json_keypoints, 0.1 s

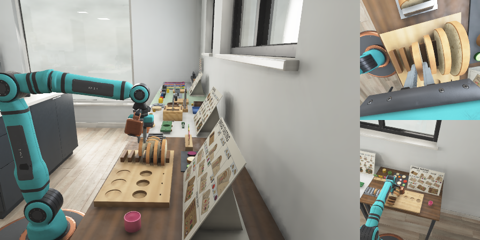R 530 -136 115, 0 0 -100, 93 -36 0, 15. Base. Camera 318 -1196 520, 34 90 -27, 94 -35 1
{"arm": {"points": [530.1, -136.1, 235.2, 513.7, -129.8, 115.2, 546.3, -142.5, 115.2]}, "base": [0.0, 0.0, 0.000]}

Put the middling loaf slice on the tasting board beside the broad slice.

{"arm": {"points": [530.0, -136.3, 234.1, 516.0, -130.8, 114.2, 544.0, -141.8, 114.1]}}
